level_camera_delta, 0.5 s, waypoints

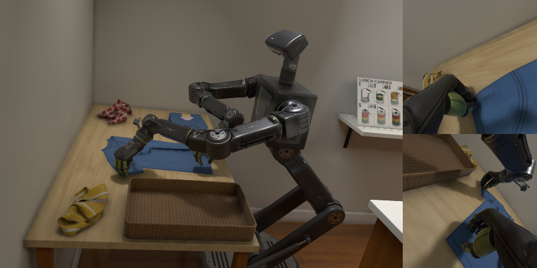R 108 675 1356, -1 99 11, -93 3 -37, 27, tips 15 26 124, 21 68 125, 4 68 126, -12 68 122, -28 70 109. L -217 706 1246, 0 100 0, 82 0 58, 0, tips 16 -37 125, 22 -50 126, 4 -49 125, -12 -47 122, -28 -49 109. Base. Camera 722, 5 38 93, 99 -13 0

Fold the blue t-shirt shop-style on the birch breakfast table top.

R506505496500500500501t500500500i500500500m500501500r500499500l500501500 L500500500500500500500t504465483i497520491m500507496r500500500l500500500 B500500500
